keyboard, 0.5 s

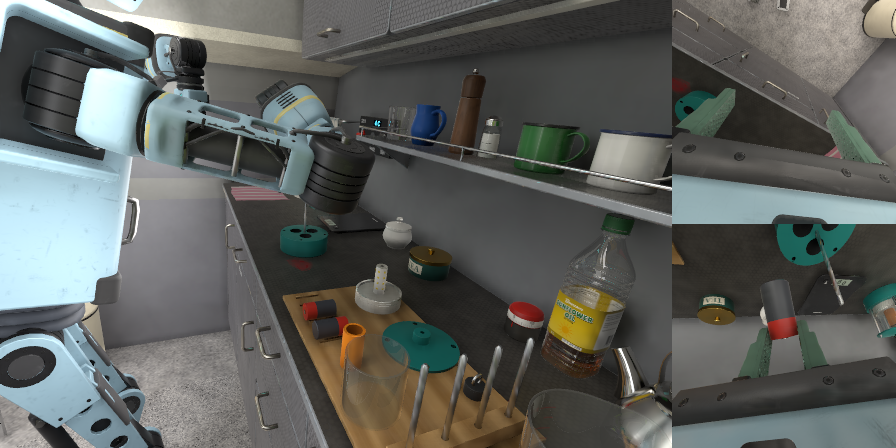R -28 166 863, 45 77 44, -70 0 72, 32. L -384 114 978, 0 100 0, -66 0 75, 110. Base. Camera 402, 3 32 95, 100 -8 0

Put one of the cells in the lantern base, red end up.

R> a19 f1 w83 i15 q7 l14 x31
